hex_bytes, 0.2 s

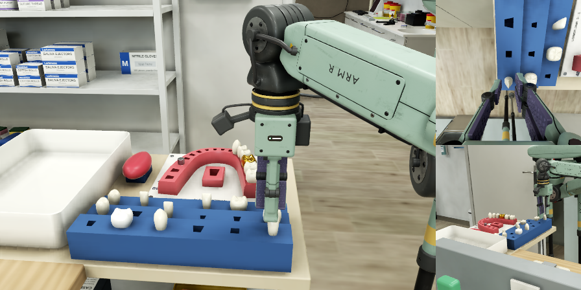R 75 306 511, 0 100 0, 11 0 99, 25. Base. Camera 402, -1 38 92, 100 1 0

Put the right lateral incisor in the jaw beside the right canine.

80B7F984F800800800CAB800800800
